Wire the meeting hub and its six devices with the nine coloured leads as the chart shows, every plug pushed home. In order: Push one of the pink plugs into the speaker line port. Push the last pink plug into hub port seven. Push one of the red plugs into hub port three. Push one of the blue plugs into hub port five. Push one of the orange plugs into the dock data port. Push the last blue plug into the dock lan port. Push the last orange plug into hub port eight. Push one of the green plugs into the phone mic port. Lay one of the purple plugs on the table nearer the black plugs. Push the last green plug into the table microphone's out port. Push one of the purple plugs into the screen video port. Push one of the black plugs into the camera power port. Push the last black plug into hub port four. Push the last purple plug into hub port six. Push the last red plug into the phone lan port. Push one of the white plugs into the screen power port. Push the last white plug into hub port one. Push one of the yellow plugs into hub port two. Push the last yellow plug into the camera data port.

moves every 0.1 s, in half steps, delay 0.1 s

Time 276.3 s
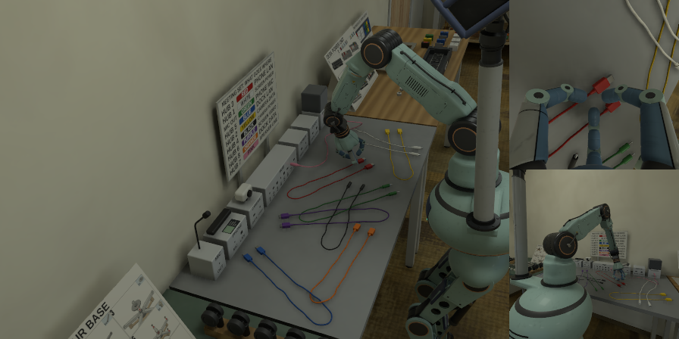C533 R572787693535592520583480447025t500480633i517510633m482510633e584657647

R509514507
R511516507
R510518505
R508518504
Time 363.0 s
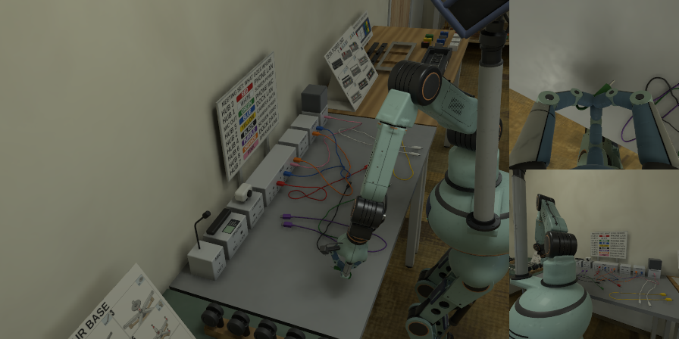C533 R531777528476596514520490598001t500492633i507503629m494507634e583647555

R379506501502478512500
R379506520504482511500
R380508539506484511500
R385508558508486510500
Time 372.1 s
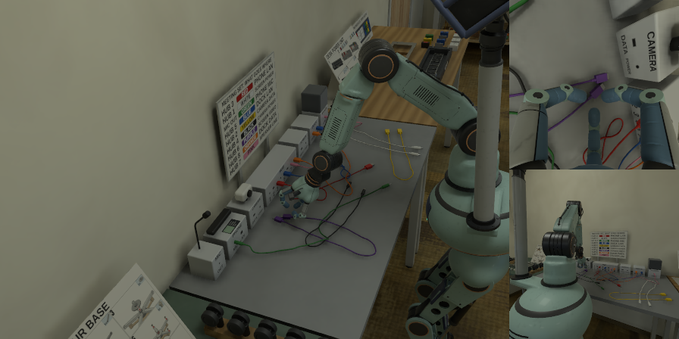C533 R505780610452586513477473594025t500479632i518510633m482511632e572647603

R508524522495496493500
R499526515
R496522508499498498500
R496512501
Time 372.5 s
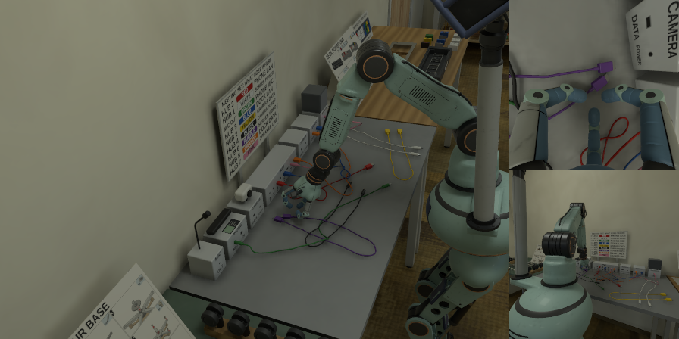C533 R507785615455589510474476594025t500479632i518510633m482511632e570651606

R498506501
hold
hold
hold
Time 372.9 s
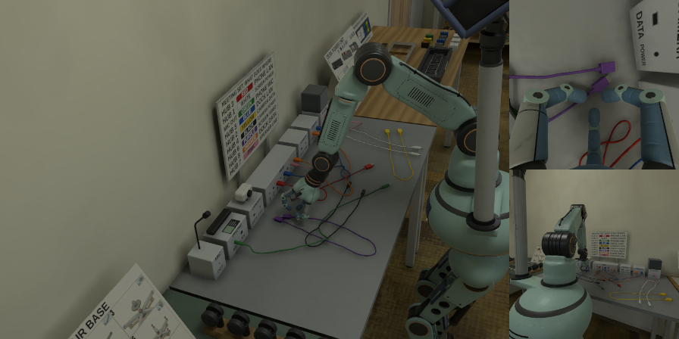C533 R506787615455589509473476593025t500479632i518510633m482511632e569652606

R496504500
R491508499499500498500
R487514500
R485516501
R485518501498500501500
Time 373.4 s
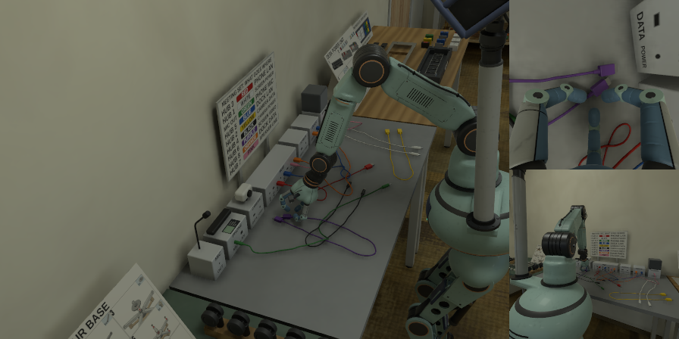C533 R504789615456589509473477593025t500479632i518510633m482511632e567654607

R489518500
R494516500
R498514501t500504500i496498500m504498500
R500508500
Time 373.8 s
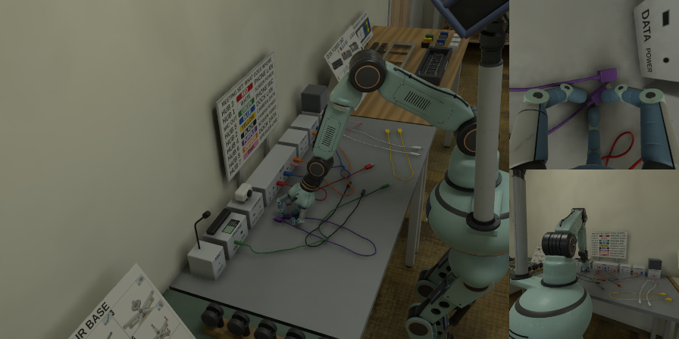C533 R502792615455589508473478594025t500480632i518510633m482511632e565657607

R502508499t500503501i496498500
R502510499t500503501i495498500m503497501
Rt500503500m503497500
Rt500504500m499500500
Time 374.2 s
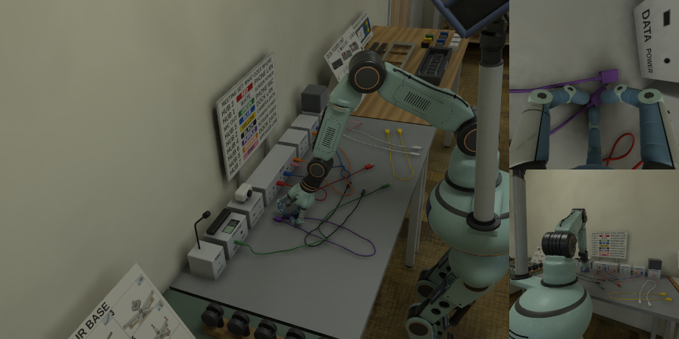C533 R502792615455589509473477594018t500485632i517509633m486509632e565657607

Rt500504500m499500500
R502512499t500499500
Rt500501499i497498499m502498499
Rt500505496i492495495m508495495
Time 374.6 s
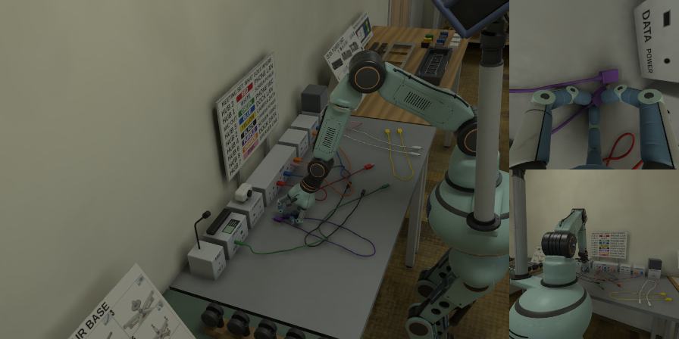C533 R502792615455589509473477594017t500486633i517510633m486509632e565658607

R503508501t500509494i487492492m512493492
R500502500t500510494i486492491m513492491
R498492501i492495497m512491491
R498484501t500505497i497498500m507494495
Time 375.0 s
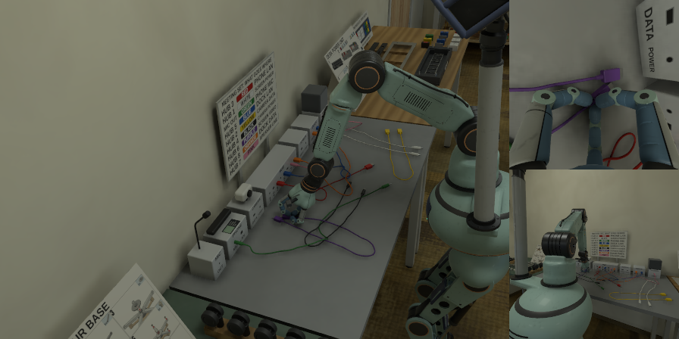C533 R502793615455589508473478594002t500491630i506504625m492507629e566657607

R500480500t500504499i499499502m505495497
R502478499t500505498m506495496
R500478500i498499500
R500480500t500506497i497499499m507494495
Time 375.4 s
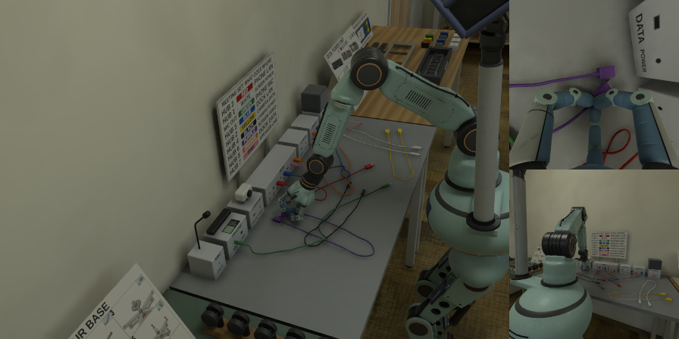C533 R503788615455589508473478594002t500491631i506504628m492506631e568654607

R500486500
R500490500
R500494500t500506496i496498498m508493494
hold
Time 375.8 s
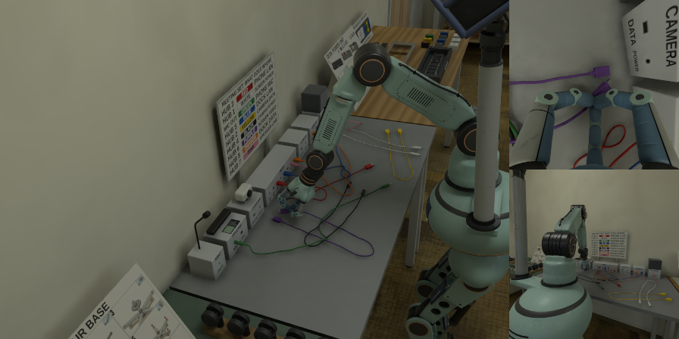C533 R502785615455589508473478594001t500491632i506504628m492507632e569652606

hold
hold
R500492500500504500500
R503484501498506501500
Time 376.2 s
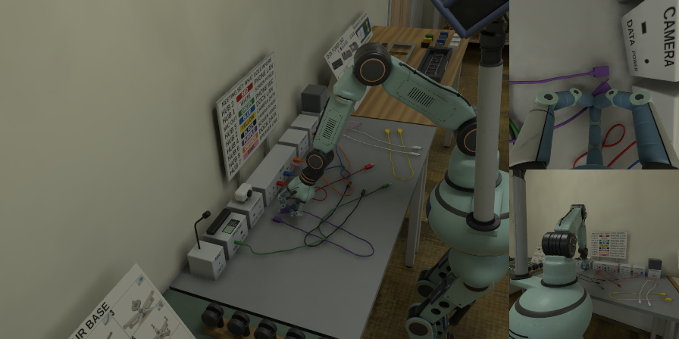C533 R502785615455589509473478594001t500491632i506504628m492506632e569651606

R508482499496512501500
R515484499494520502500
R522486496493528503500
R532488494491534504500
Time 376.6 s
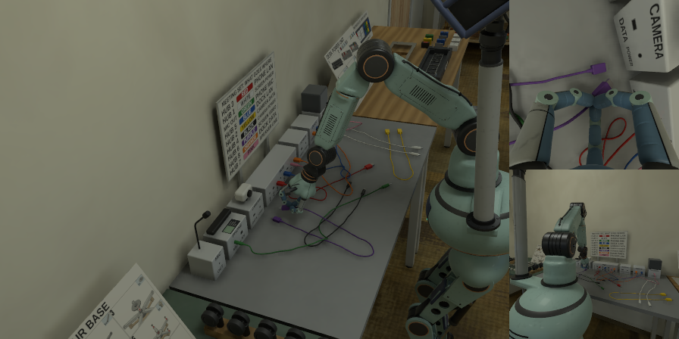C533 R505781615455589511485481597001t500491632i506504628m492506632e572648605

R542486493490542502500
R552488491489548500500t500508496i495497498m509493493
R562490489489552500500t500508495i494497497m510492492
R569494489491552499500t500510494i493496495m511491490
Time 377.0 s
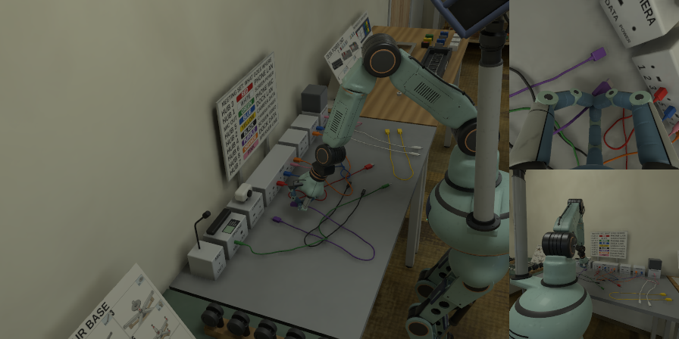C533 R514778613459589518517489598001t500492632i506504629m492507632e576642602

R575496489492554496500t500511493i492495494m513490489
R577498488493554494500
R579498488495554493500
R579500488498554494500
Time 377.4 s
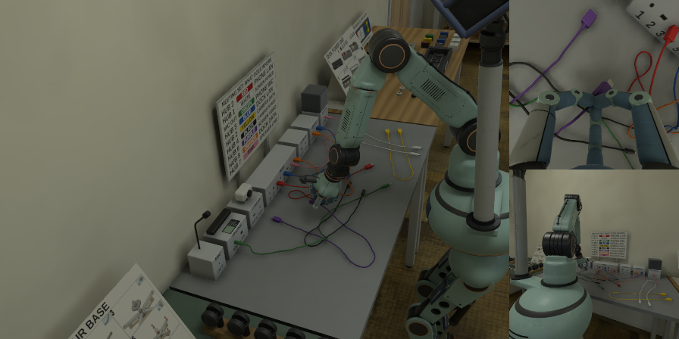C533 R531777611470591527554494584000t500492633i506504630m493507633e580638597

R579504488500554494500t500511492i491494493
R581506487499554492500
R579508488500554489500
R574508487502554489500
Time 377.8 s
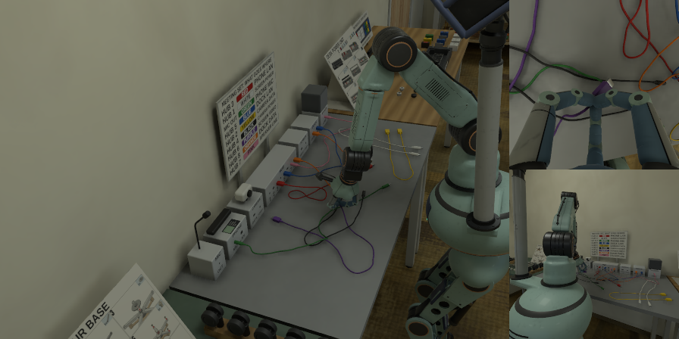C533 R549778608486593534583492556000t500492633i506504630m493507633e582637592

R570510487504554488500
R566512488505556490500
R560516490505554490500
R552516491504552488500
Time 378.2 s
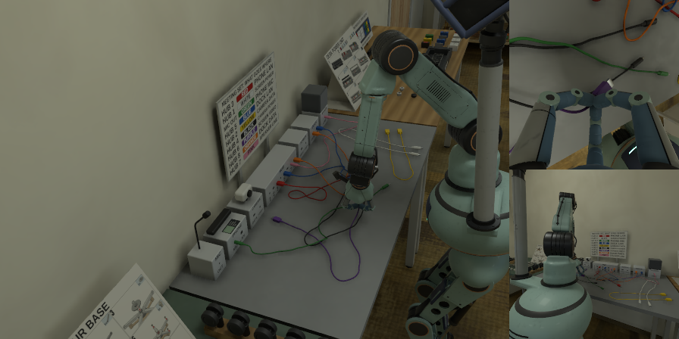C533 R564780606508592538597484518000t500492633i506504630m493507633e579639589

R541518491504548488500
R533518492503542490500
R526518495504536492500
R519518495504534492500
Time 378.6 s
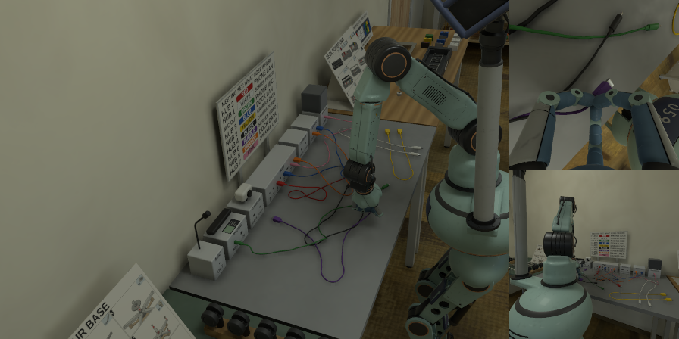C533 R574784604527590534596477484000t500492633i506504630m493507633e575644589

R514520493502528493500t500510493i493495494m512491490
R506522493502522495500t500508494i494496496m510492492
R502522495500514496500
R498520494
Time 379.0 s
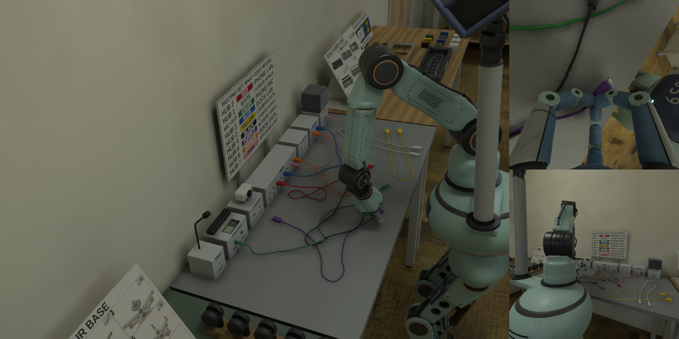C533 R576788602538588530590473466000t500492633i506504630m493507633e570649590

R499514496
R499506496500500500500
R497502499
hold
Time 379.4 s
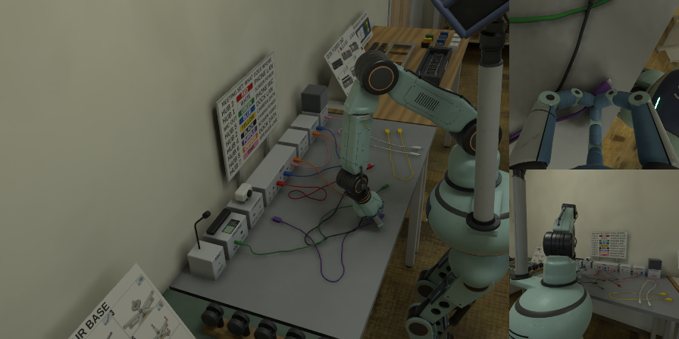C533 R576791601539588529589472464000t500492633i506504630m493507633e569651590

Rt500503496i498498498m505494494
Rt500494498i506503501m496499497
Rt500488500i511506502m490503499
Rt500488500i512507503m489505500
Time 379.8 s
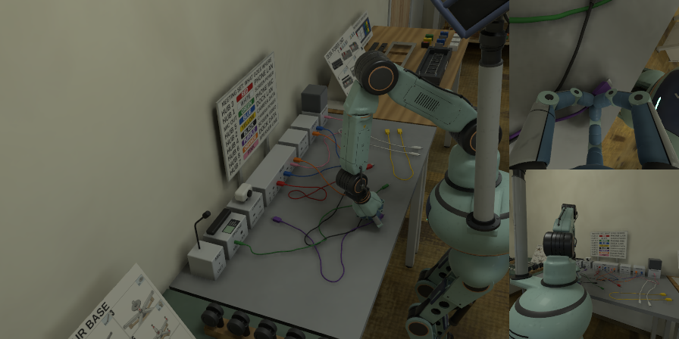C533 R576791602539588529589472464005t500489632i508505630m491506631e569651590

Rt500492501m492504501
Rt500497500i503502501m497502501
hold
Rt500501500
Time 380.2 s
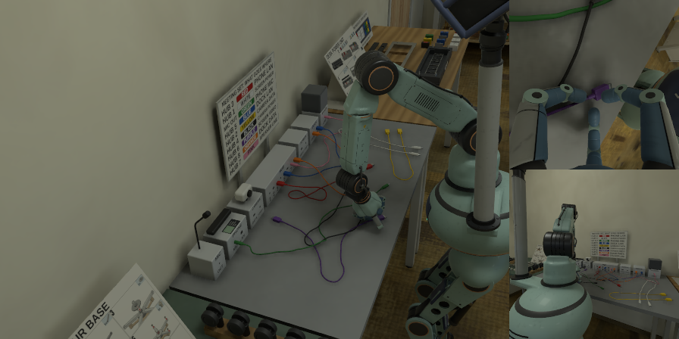C533 R576791602539588529589472464026t500479632i518510633m482510633e569651590

R500494500t500501500
R500488500
R500484500
R502484499
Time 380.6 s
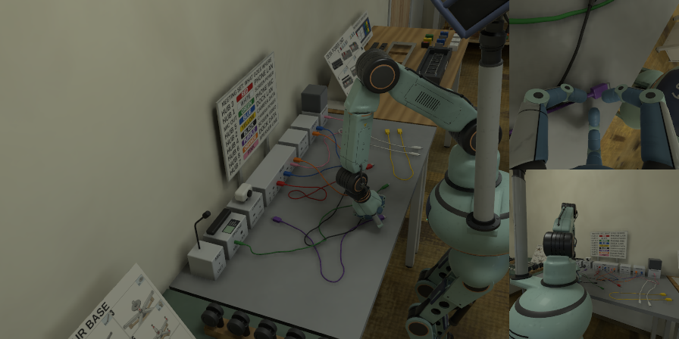C533 R576789602538588529589473464025t500480632i518510633m482510633e570649590

R500490500
R500496500
hold
hold
R500494500
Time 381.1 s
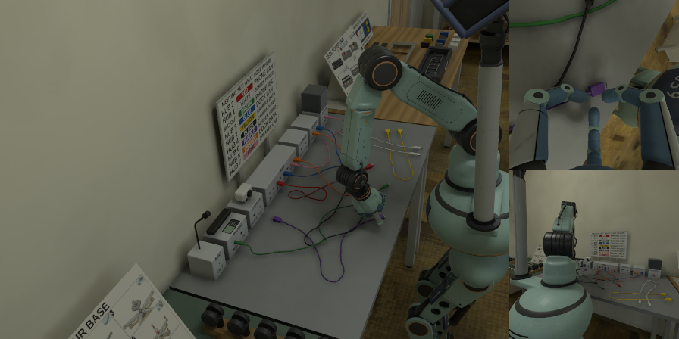C533 R576787602539588529589472464025t500480632i518510633m482510633e571648590

R501486502501500502500
R502478512501498504500
R507472523501496504500
R510472539501496504500
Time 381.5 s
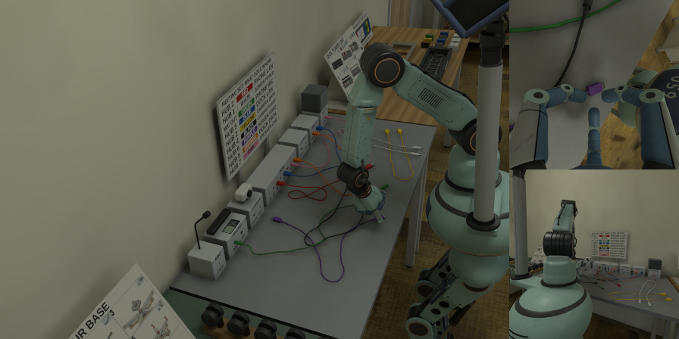C533 R576784603537588530590474465025t500480632i518510633m482510633e575644591

R511476553503496503500
R516484571505500502500
R518488583504504500500
R521494590504506500500
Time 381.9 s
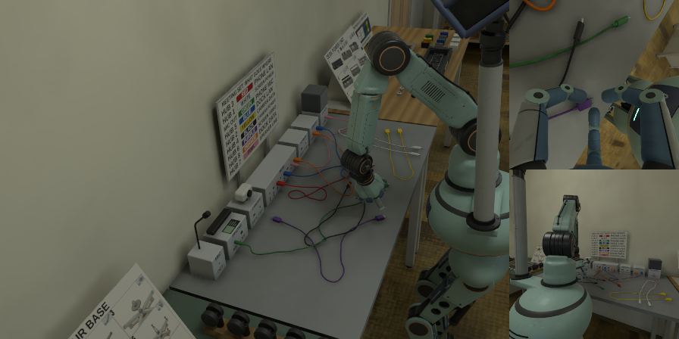C533 R579779616534588532591477465025t500480632i518510633m482510633e579639601

R522500594506506500500
R520506587506504500500
R518512577504504499500
R517520562503502497500
